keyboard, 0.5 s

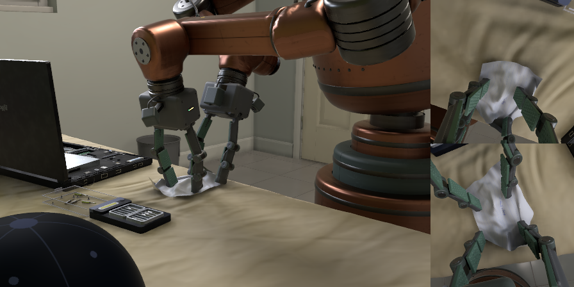R -16 271 974, -26 92 -29, -75 0 67, 69. L -63 274 914, 13 97 21, -84 0 55, 66. Camera 815, 0 22 98, 100 0 0

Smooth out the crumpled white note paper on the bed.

R> d5 r23 w7 q1 L> r20 w1 e1 x3
